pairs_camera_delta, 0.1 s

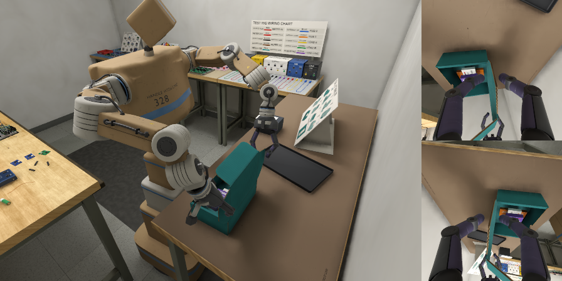R 30 207 663, 37 59 71, -81 -17 56, 27, tips 0 -22 146, 0 21 147. L 206 51 884, -7 99 15, 84 14 -52, 26, tips 0 21 146, 0 -21 146. Base. Camera 719, -5 -83 -55

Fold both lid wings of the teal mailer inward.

R: position x=+0 y=+0 z=+0 grip=-6 thumb thumb_x=+0 thumb_y=+4 thumb_z=+0 index index_x=+0 index_y=-5 index_z=+0 | L: position x=+0 y=+0 z=+0 grip=-6 thumb thumb_x=+0 thumb_y=-5 thumb_z=+0 index index_x=+0 index_y=+4 index_z=+0 | base forward=+0 left=+0 turn_left=+0.0
